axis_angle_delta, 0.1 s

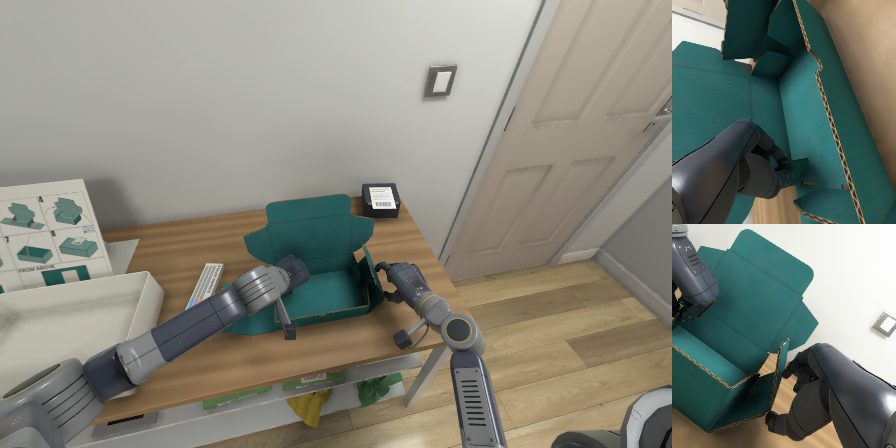R 506 -168 65, 55 27 -79, 76 22 61, 32, tips 15 15 124, 15 80 125, 6 44 74, -10 40 66, -21 39 60. L 540 79 42, 42 36 -83, -55 83 8, 0, tips 11 -41 124, 16 -52 125, 6 -45 63, -10 -43 56, -22 -42 51. Base. Camera 113 -8 658, 72 -7 -69, -10 -99 0

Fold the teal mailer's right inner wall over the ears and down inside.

right position: 0.1 0.7 0.5; rotation: -0.72 -0.58 0.37 6.8; gripper: 3.2; thumb: 0.0 0.0 0.0; index: 0.1 -0.1 0.0; middle: 0.0 0.0 0.0; ring: 0.0 0.0 0.0; little: 0.1 0.0 0.0
left position: 0.1 0.1 -0.6; rotation: 0.41 0.89 -0.21 0.7; thumb: 0.6 -3.3 -1.8; index: 0.7 3.3 -2.0; middle: 0.0 0.0 0.0; ring: 0.0 0.0 0.0; little: 0.1 0.1 0.1
base: 0.0 0.0 0.0
